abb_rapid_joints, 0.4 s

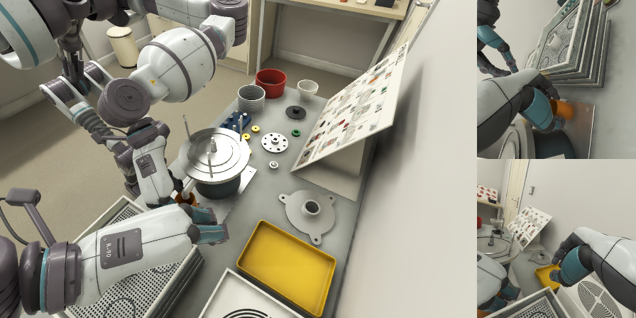R joints -38 115 69 83 154 -40 -52, 857 -357 180, 15 46 -87, 69 58 43, 15, tips 21 40 153, 30 75 154, 6 75 154. L joints 123 2 -91 93 46 -77 44, 733 -286 60, 26 26 -93, -70 71 0, 42, tips 22 -27 153, 30 -89 154, 6 -90 154. Torso joints 285. Base. Camera 978 -442 540, -31 55 -77, 86 50 1
T_ROB_R: MoveAbsJ [-38.3,115.2,68.5,82.8,153.6,-40.5,-52.0], vmax, fine, tool0;
T_ROB_R: g_MoveTo 14.8;
T_ROB_R: Set_thumb [21.4,40.2,153.4];
T_ROB_R: Set_index [29.7,75.5,154.2];
T_ROB_R: Set_middle [6.0,75.4,154.1];
T_ROB_L: MoveAbsJ [122.9,2.3,-91.4,92.9,46.1,-76.6,43.7], vmax, fine, tool0;
T_ROB_L: g_MoveTo 42.2;
T_ROB_L: Set_thumb [21.8,-27.0,153.3];
T_ROB_L: Set_index [30.2,-89.3,154.3];
T_ROB_L: Set_middle [5.7,-90.0,154.4];
Set_torso [285.4];
Set_base [0.0,0.0,0.0];

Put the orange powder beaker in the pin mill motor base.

T_ROB_R: MoveAbsJ [-38.1,115.2,68.5,82.8,153.6,-40.6,-51.9], vmax, fine, tool0;
T_ROB_R: Set_thumb [21.6,40.3,153.4];
T_ROB_R: Set_index [29.7,75.5,153.9];
T_ROB_R: Set_middle [6.0,75.6,154.4];
T_ROB_L: MoveAbsJ [122.9,2.3,-91.6,92.0,46.0,-75.9,43.2], vmax, fine, tool0;
T_ROB_L: g_MoveTo 27.3;
T_ROB_L: Set_thumb [22.6,-41.2,150.3];
T_ROB_L: Set_index [29.8,-80.6,152.6];
T_ROB_L: Set_middle [6.7,-84.0,153.4];
Set_torso [283.8];
Set_base [0.1,-0.1,0.0];
